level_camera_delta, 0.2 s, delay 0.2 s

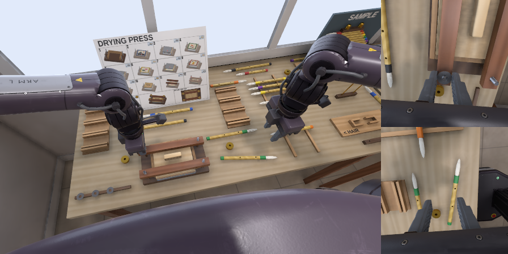R 263 526 296, 0 100 0, 21 0 -98, 40. L -166 581 263, 0 100 0, 21 0 -98, 23. Base. Head -12 59. Camera 1457, 0 86 51, 100 0 0

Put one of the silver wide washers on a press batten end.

R500500500 L500504499500500500515 B500500500 E501499
